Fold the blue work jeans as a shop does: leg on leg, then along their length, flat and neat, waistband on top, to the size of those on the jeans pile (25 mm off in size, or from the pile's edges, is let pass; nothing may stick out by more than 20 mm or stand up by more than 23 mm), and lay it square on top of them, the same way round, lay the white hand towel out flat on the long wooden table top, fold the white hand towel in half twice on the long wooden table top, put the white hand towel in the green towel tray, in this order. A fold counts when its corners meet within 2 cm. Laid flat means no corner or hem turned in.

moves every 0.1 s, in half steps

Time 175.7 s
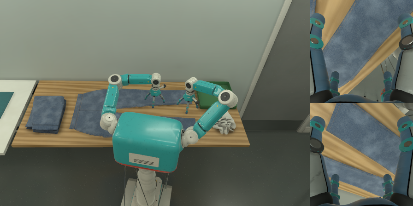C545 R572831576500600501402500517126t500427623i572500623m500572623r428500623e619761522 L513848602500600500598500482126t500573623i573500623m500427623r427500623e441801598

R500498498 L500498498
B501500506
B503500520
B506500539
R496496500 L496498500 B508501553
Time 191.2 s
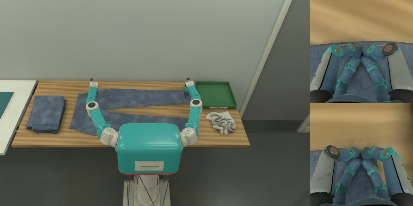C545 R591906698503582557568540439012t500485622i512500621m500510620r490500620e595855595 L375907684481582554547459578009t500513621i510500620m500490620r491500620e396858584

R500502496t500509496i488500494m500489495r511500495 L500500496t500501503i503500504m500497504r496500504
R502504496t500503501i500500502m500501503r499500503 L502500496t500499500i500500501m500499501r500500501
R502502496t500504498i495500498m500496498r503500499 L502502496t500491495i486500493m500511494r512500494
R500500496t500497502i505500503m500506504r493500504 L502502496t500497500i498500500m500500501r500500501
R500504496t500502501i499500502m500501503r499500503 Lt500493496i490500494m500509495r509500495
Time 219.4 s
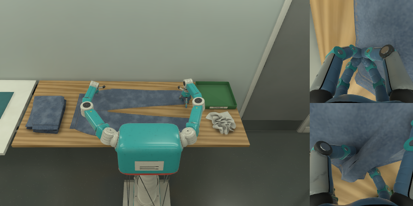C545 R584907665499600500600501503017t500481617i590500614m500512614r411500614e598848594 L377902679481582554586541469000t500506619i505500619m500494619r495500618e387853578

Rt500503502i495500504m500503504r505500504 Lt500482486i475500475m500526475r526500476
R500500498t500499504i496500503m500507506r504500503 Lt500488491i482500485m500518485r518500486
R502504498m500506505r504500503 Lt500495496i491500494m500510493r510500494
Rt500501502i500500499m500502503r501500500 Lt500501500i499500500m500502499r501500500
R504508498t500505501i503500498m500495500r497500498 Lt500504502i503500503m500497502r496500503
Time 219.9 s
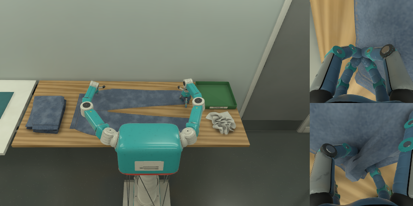C545 R584907665499600501600501503020t500483620i585500618m500517620r416500618e598848594 L377901679481582554586541469003t500509620i506500619m500492619r494500619e387853578

R504508498t500512496m500485493
R504508498m500485493r496500497
R506506497t500499500i504500497m500498499r496500497 Lt500492496i488500493m500513493r512500493
Rt500482504i506500495m500519505r495500496 Lt500480487i472500477m500528478r528500478
Rt500474504i506500495m500529506r493500495 Lt500474478i466500463m500535464r534500464
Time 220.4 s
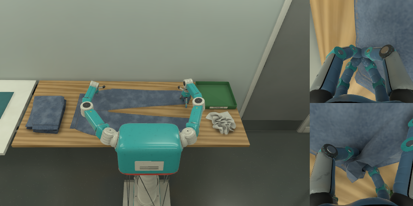C545 R584907665499600500600501503014t500485619i589500615m500512618r411500615e598848594 L377902679481582554586541469000t500507619i505500620m500493619r495500619e387853578

Rt500473504i506500495m500529505r493500494 Lt500481485i473500474m500528475r527500475
Rt500476503i506500495m500526503 Lt500488491i480500484m500521484r519500485
Rt500481502i506500495m500522502r497500497 Lt500494496i488500492m500513492r511500493
R500508498t500485501i503500497m500518501 Lt500501500i497500499m500503499r502500499
Rt500495501m500504501 Lt500504501i502500502m500498501r497500502
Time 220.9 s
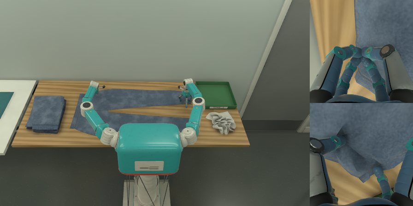C545 R585907665500600501600500502066t500460622i596500609m500539622r407500611e599848594 L377901679481582554586541469002t500508620i506500620m500493620r494500620e387853578

R498506498t500509500m500487499r498500498 Lt500503501m500499501
Rt500522495i499500501m500469491r501500500 Lr499500501
Rt500532488i497500502m500456479r502500502 Lt500492496i489500493m500512493r511500493
Rt500528487i495500504m500463479r504500503 Lt500480487i475500477m500527477r527500477
R502500498t500513496i494500504m500484494r504500503 Lt500474479i468500463m500534463r533500464
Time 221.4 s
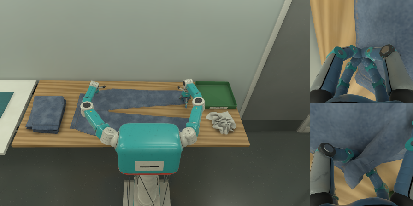C545 R584908665499600500600501503002t500487614i590500613m500503609r410500614e598849594 L377902679481582554586541469001t500507619i505500619m500493619r495500619e387853578

R502498498t500502503i494500504m500503507r505500503 Lt500481486i475500475m500527475r526500476
R502502498t500498504i494500504m500507509r505500503 Lt500488492i482500486m500519485r519500486
R502506498t500500503i494500503m500506507r504500503 Lt500494496i490500493m500511492r511500493
Rt500501503i494500503m500503505r505500503 Lt500501500i499500500m500502499r502500500
R504508498i497500502r502500501 Lt500504501i503500502m500498502r497500502
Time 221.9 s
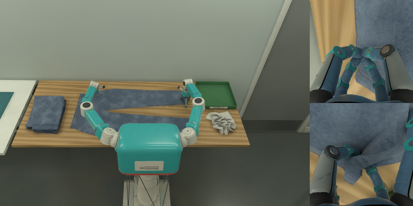C545 R584907665499600501600501503006t500488619i582500619m500507618r418500619e598848594 L377901679481582554586541469004t500509620i506500620m500492620r494500620e387853578

Rt500508499i498500501m500490496r498500499 Lt500503501i503500502
R504508498t500509497m500489495
Rt500500499i504500498m500500499r494500496 Lt500492496i490500493m500512492r510500493
R506508497t500485504i511500493m500518504r495500496 L502496500t500480487i474500477m500528477r526500478
Rt500477504i511500492m500526504r490500492 Lt500474479i467500464m500534463r533500464
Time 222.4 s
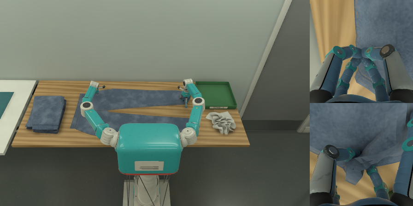C545 R584907665499600501600501502012t500486619i588500615m500511619r414500616e598848594 L377902679481582554586541469000t500507619i505500618m500494619r495500618e387853578

Rt500476505m500528505r490500491 Lt500481486i474500476m500527475r526500476
R500508498t500478504i506500495m500526504 Lt500488492i482500486m500519485r518500486
R500508498t500481503i505500496m500521502 Lt500494496i490500494m500511493r510500494
Rt500484503m500518502r498500498 Lt500501500i498500500m500502499r501500500
R500508498t500496501m500503501r497500497 Lt500504502i503500503m500497502r497500503
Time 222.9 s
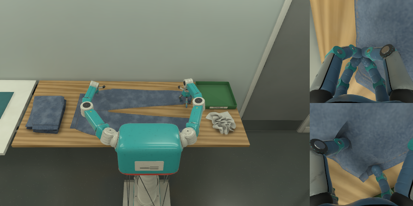C545 R585907665499600501600501502057t500465622i596500608m500536622r408500612e599848594 L377901679481582554586541469003t500509620i506500619m500492620r494500619e387853578

R498508498t500512498i498500501m500481496r498500498 Lt500503501r497500502
Rt500525491i496500503m500463485r499500500 Lm500500501
R500506498t500533483i495500504m500455472r502500502 Lt500492496i488500493m500513493r511500493
Rt500524487i495500504m500469479r504500503 Lt500480487i473500477m500529477r527500477
R500498498t500509498i495500504m500490498r505500504 Lt500474479i466500463m500535463r534500464
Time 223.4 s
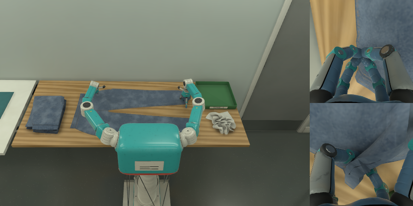C545 R584908665500600500600500503000t500489614i591500612m500503609r410500614e598849594 L377902679481582554586541469001t500507619i505500619m500493620r495500619e387853578

R500500498t500503502i495500504m500500505r505500504 Lt500481486i473500475m500528475r527500476
R500504498t500499503i494500504m500504506r505500503 Lt500488491i480500484m500521484r519500485
R502508498t500501502i494500504m500503505r503500502 Lt500494496i488500493m500512492r511500493
Rt500500503i494500504m500503505r502500501 Lt500500499i497500499m500503498r502500499
Rt500499504i494500503m500503504r502500501 Lt500503501i502500501m500499501r498500502
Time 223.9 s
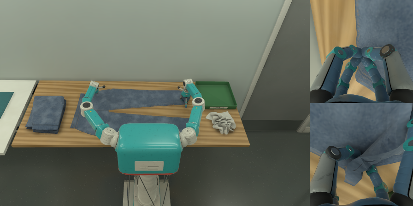C545 R584908665499600501600501503004t500490618i584500618m500507618r416500618e598849594 L377901679481582554586541469003t500509620i506500620m500492620r494500619e387853578

Rt500499504i497500502m500503504r501500500 Li502500501m500499501
Ri500500499r499500499
Rt500498503i503500498m500503503r497500498 Lt500492496i489500493m500512492r511500493
R504512498i505500497r496500497 Lt500480487i475500478m500527477r525500478
Rt500496503i506500496r495500497 Lt500474479i468500464m500534463r532500464
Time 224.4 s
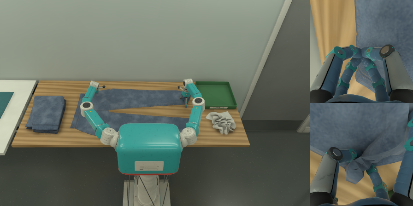C545 R584907665499600501600501503004t500491620i585500617m500508620r414500616e598848594 L377901679481582554586541469000t500507619i504500618m500493619r496500618e387853578

Ri506500496m500503502r495500496 Lt500481486i474500476m500527475r525500476
Ri505500496r495500497 Lt500488491i482500485m500519485r518500485
R502510498i504500497r496500497 Lt500494496i490500494m500511493r510500494
Ri503500498m500504502 Lt500501500i498500500m500502500r501500500
R502508498i503500498r497500498 Lt500503501i502500502m500498502r497500502
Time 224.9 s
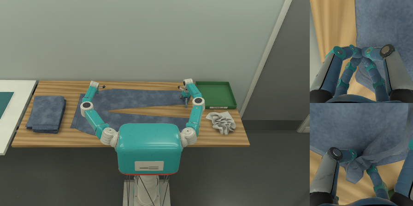C545 R584907665499600501600501503005t500491620i592500612m500509620r410500614e598848594 L377901679481582554586541469004t500509620i506500619m500492620r494500619e387853578

hold
Rm500503502 Li501500501
R502508498 Lt500495498i493500496m500508495r507500496
R502506498 Lt500483489i477500481m500524481r522500482
Lt500474479i468500464m500533464r532500465
Ri501500499 Lt500479484i472500472m500528472r527500473
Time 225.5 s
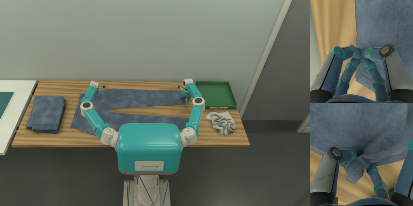C545 R584907665500600500600500503006t500490621i593500611m500510621r407500612e598848594 L377901679481582554586541469000t500506619i504500618m500494618r496500617e387853578

Lt500486490i480500483m500521483r520500484
Rr498500498 Lt500492495i487500491m500513491r512500492
Lt500499499i495500498m500505498r504500499
Lt500504502i502500503m500498503r497500503
Li502500502
Lt500502500
Lt500496498i494500497m500507496r505500497
Lt500483489i478500482m500523481r522500483
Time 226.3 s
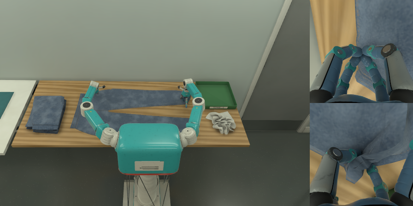C545 R584907665500600501600500503006t500490621i594500610m500510621r408500612e598848594 L377901679481582554586541469007t500511621i507500621m500490622r493500621e387853578

Lt500474480i468500466m500533465r533500467
Lt500479484i472500472m500529472r528500473
Lt500486490i480500483m500521483r521500483
Lt500492495i487500491m500514491r513500491
Lt500499499i495500498m500505498r505500498
Lt500504501i503500502m500498502r497500502
Lt500503501
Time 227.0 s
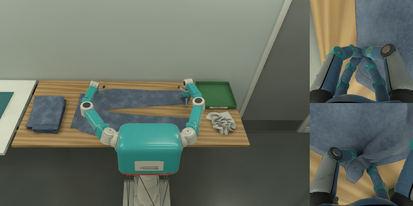C545 R584907665500600501600500503006t500490621i594500610m500510621r408500612e598848594 L377901679481582554586541469006t500510620i506500620m500491621r494500620e387853578

Li501500501
Lt500495498i495500497m500507496r505500497
Lt500483490i478500483m500523482r521500483
Rt500502499m500495498 Lt500474480i468500466m500533465r531500467
Rt500512493i496500503m500481488r499500499 Lt500478483i472500471m500529470r528500472
R500506498t500521484i495500504m500469474r501500501 Lt500485488i479500481m500522481r521500482
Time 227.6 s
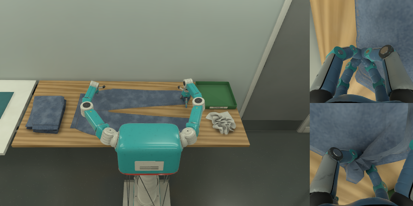C545 R584907665499600500600501503002t500492620i593500611m500507620r409500613e598848594 L377901679481582554586541469000t500506619i504500618m500494618r496500617e387853578

R502504498t500525480i495500504m500467467r503500502 Lt500491494i486500490m500514490r513500491
Ri495500504r504500503 Lt500498498i494500497m500506497r505500498
Ri494500504m500468468r504500503 Lt500504501i502500502m500498502r497500503
Ri494500504r505500504 Lt500503501i502500502
Ri494500504r504500502
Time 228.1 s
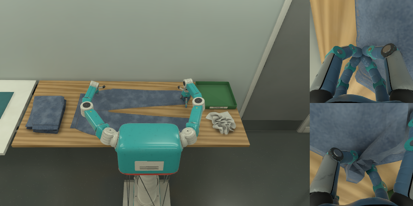C545 R584907665500600500600500503000t500493620i585500617m500506619r414500617e598848594 L377901679481582554586541469007t500511621i507500620m500490621r493500620e387853578

Ri494500503r502500501 Lt500497499i496500498m500505498r503500498
Ri495500503r502500501 Lt500484491i480500485m500521484r520500485
Ri496500502r504500502 Lt500475481i469500468m500532467r531500468
Ri496500502 Lt500478483i472500471m500529471r528500472
Rr504500502 Lt500485489i479500482m500522482r521500482
Rr504500502 Lt500492494i486500490m500514490r513500491
Ri496500502r504500502 Lt500498498i495500497m500506497r505500497
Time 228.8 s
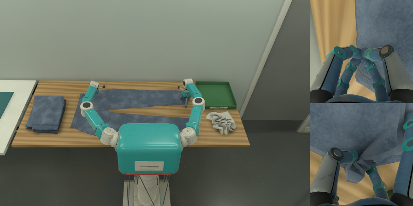C545 R584907665500600501600500503000t500493620i579500620m500506619r421500620e598848594 L377901679481582554586541469001t500507619i504500618m500493618r495500618e387853578

L502496498t500501500i498500500m500503500r501500500
Rr502500501 L503492494498498498500t500510502i510500503m500492503r490500503
Ri497500501 L503484488493494495500t500524503i527500505m500475504r473500505
Rr501500500 L506476481487490489500t500529503i536500504m500466503r465500504
L507474475482488486500t500521501i528500502m500473502
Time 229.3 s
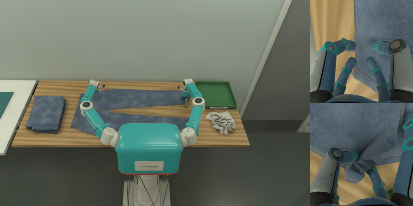C545 R584907666500600501600500503000t500493620i578500621m500506619r424500622e598848594 L377899676482585549589535471043t500530623i526500624m500473624r474500623e387851578

L511472469480486484500t500509500i515500500m500486500r485500500
L510474463476482482500i504500499m500496499r496500499
L510480461476480482500m500500499
L512490461476480482500t500499500i499500500m500502500r501500500
R502504498 L510498461474478485500i499500500m500502500r501500500
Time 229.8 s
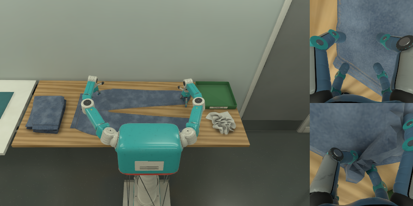C545 R584907666499600501600500503000t500493620i578500621m500506619r425500622e598848594 L380895668489595530596518479065t500539623i540500623m500460623r460500623e389847580

L510502461474478487500i498500500r502500500
L510508461477478488500
L508512463479480488500m500501500
L507514469481484490500t500499500
L506512477485488493500m500501500
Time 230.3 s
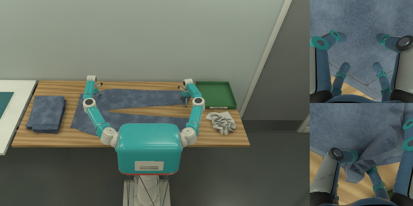C545 R584907666500600501600500503000t500493620i578500621m500506619r425500622e598848594 L382897657498600506600502498062t500538623i538500623m500462623r462500623e392847582

L504510483489490495500i499500500m500502500r501500500
L503506488494494497500
Lm500501500
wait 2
Li501500500r499500500
Lt500507502i510500501m500493502r491500501
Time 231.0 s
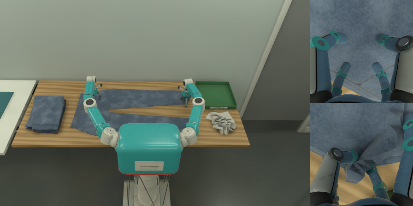C545 R584907666500600501600500503000t500493620i578500621m500506619r425500622e598848594 L383899654500600500600500502060t500537623i537500623m500463623r463500623e393848582

Lt500519503i530500500m500481503r469500500
Lt500526502i544500493m500471501r455500494
Lt500527498i542500489m500472498r458500489
Li528500489r473500489
Lt500510497i516500490r485500491
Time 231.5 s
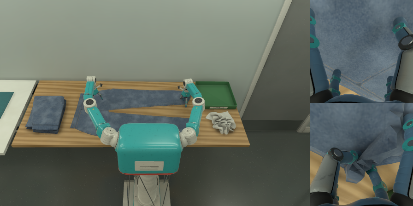C545 R584907666500600501600500503000t500493620i578500621m500506619r425500622e598848594 L383899654500600500600500502120t500567625i584500618m500433625r417500618e393848582

Lr490500492
Li506500495m500498499
L500498498500498500500t500493500m500505499
L500498498500494500500t500487500m500511499
L502498500500490500500t500487500i502500498m500511500
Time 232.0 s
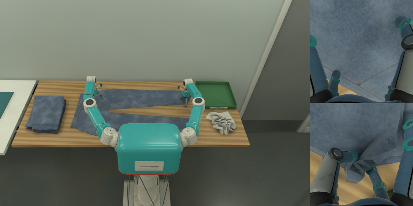C545 R584907666500600501600500503000t500493620i578500621m500506619r425500622e598848594 L383899654500600500600500504118t500566623i596500609m500434623r406500611e393848582

L502498500500484500500t500491500m500511500
L502496500500476500500t500494500m500512500
L500496500500470500500t500495500m500511500
L500498500500466500500t500495500m500504500
L500500498500464500500t500494500m500505500
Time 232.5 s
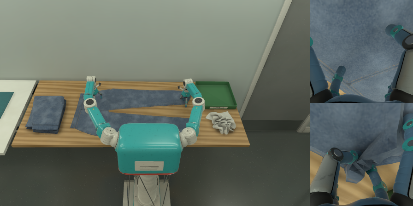C545 R584907666500600501600500503000t500493620i578500621m500506619r425500622e598848594 L383899654500600500597500524092t500554623i596500609m500449623r406500611e393848582

L500500498500464500500t500493500m500504500
L502500500500464500500t500498500i499500501m500510499r498500498
L502500500500464500500t500504500i501500500m500501500r497500498
L500500500498464500500t500499500m500499500
L500500500498464500500m500504500
